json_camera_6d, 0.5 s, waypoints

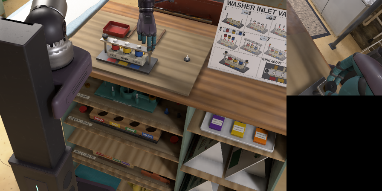R 28 -204 1470, -3 72 69, 9 69 -72, 16, tips 15 28 124, 24 58 125, 6 60 125, -10 43 56, -22 42 51. Base. Camera 1856, 3 -73 -68
{"arm": {"position": [0.028, -0.204, 1.470], "rotation": [0.996, -0.037, 0.084, 0.086, 0.689, -0.720], "gripper": 0.016, "thumb": [0.015, 0.028, 0.124], "index": [0.024, 0.058, 0.125], "middle": [0.006, 0.060, 0.125], "ring": [-0.010, 0.043, 0.056], "little": [-0.022, 0.042, 0.051]}, "base": [0.000, 0.000, 0.000]}

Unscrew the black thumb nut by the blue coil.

{"arm": {"position": [0.027, -0.205, 1.471], "rotation": [0.786, -0.405, 0.467, 0.618, 0.550, -0.562], "gripper": 0.024, "thumb": [0.015, 0.023, 0.124], "index": [0.024, 0.063, 0.126], "middle": [0.006, 0.064, 0.126], "ring": [-0.010, 0.043, 0.056], "little": [-0.021, 0.042, 0.051]}, "base": [0.000, 0.000, 0.000]}
